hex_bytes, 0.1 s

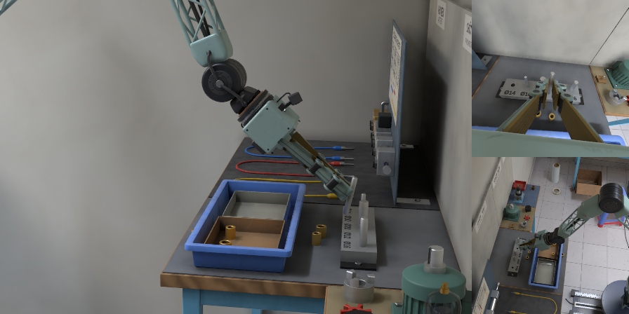R 231 482 1609, 74 65 -14, -19 0 -98, 11. Camera 609, 0 25 97, 100 -1 0

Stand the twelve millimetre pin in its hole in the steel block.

81D88788C7F08E27F0FFF
